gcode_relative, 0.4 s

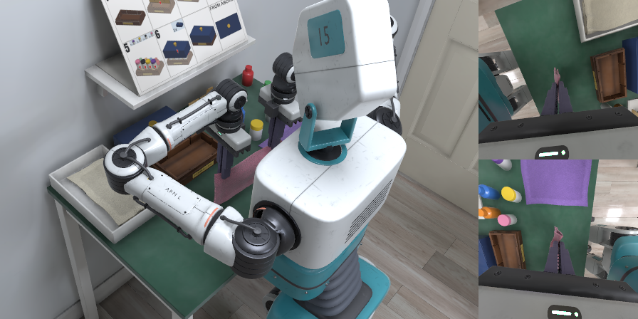R 307 -199 179, 1 1 -100, -98 18 -1, 3. L 334 -16 179, 1 0 -100, 98 -18 1, 5. Base. Camera -265 753 1194, 42 -58 -70, -76 -64 8

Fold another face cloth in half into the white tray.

T1 G91 G1 X9.1 Y79.9 Z12.6 A1.9 B-1.5 C-9.5 S0.0
T2 G91 G1 X38.7 Y75.3 Z11.7 A0.0 B-0.6 C-10.1 S0.0
